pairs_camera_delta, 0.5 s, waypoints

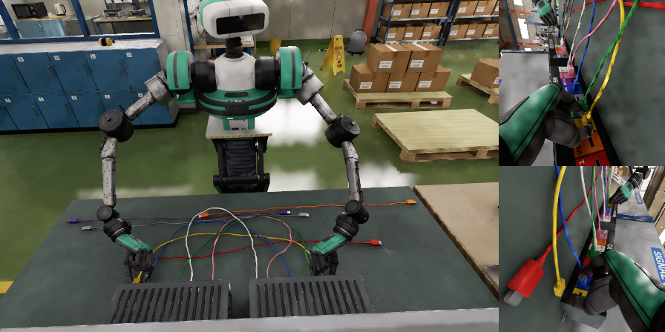R -341 344 829, 4 95 -30, 100 -4 -1, 15, tips 16 26 125, 15 69 125, 6 43 72, -10 40 64, -22 40 55. L 221 334 801, 1 99 -16, 100 -1 1, 7, tips 18 -32 124, 16 -62 126, 7 -45 63, -10 -43 56, -22 -42 51. Base. Camera 795, -3 -81 -59

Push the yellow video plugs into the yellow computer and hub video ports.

R: position x=-3 y=+1 z=+6 rotation rx=+2.0 ry=-1.2 rz=-0.6 grip=+5 thumb thumb_x=-1 thumb_y=-3 thumb_z=+0 index index_x=-1 index_y=+2 index_z=+0 middle middle_x=+0 middle_y=+0 middle_z=+0 ring ring_x=+0 ring_y=+0 ring_z=+2 little little_x=+1 little_y=-1 little_z=+4 | L: position x=+0 y=-1 z=+0 rotation rx=+0.0 ry=+0.7 rz=+0.0 grip=-7 thumb thumb_x=+3 thumb_y=-17 thumb_z=-6 index index_x=+3 index_y=+17 index_z=-6 middle middle_x=+0 middle_y=+0 middle_z=+0 ring ring_x=+0 ring_y=+0 ring_z=+0 little little_x=+1 little_y=+1 little_z=+1 | base forward=+0 left=+0 turn_left=+0.0
